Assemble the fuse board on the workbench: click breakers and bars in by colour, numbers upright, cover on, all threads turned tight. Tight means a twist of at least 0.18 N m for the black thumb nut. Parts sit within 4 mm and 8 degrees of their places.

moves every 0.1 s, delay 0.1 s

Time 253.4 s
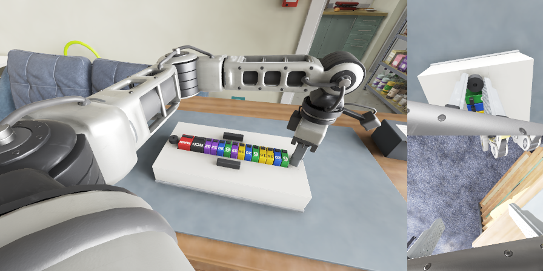C539 R606533205500600500434500575110e577494140 L556586327500600500441500419025e486538344 E549540

hold
hold
L500500500500488500500
L500500501500467500500
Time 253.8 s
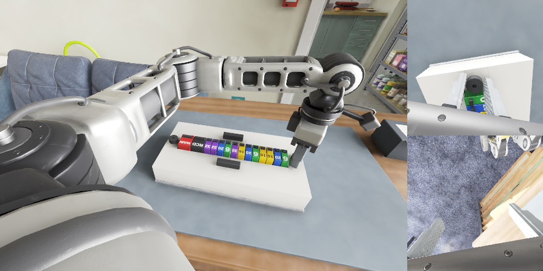C539 R606533205500600500434500575110e577494140 L556587327500600499441499419030e486539344 E549540

L498500499500464500500
L493500497500479500500
L497500496
L508500494
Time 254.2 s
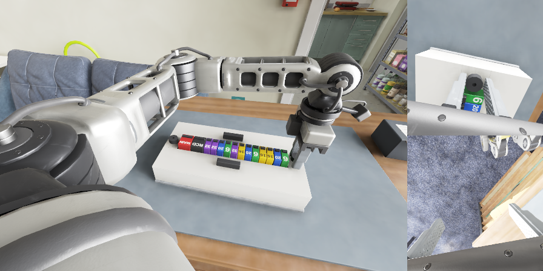C539 R606533205500600500434500575110e577494140 L555587326500600500477500403031e485539344 E549540

L515500496
L512500502
L501500507
L488500508
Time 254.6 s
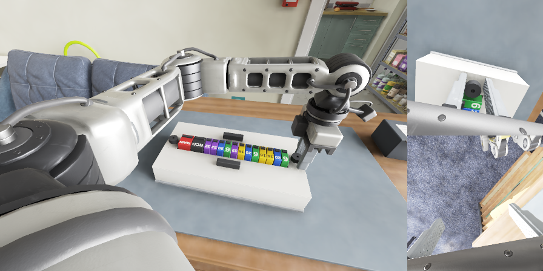C539 R606533205500600500434500575110e577494140 L559587326500600499478499402030e489539343 E549540

L484500504
L488500497
L500500492
L512500492
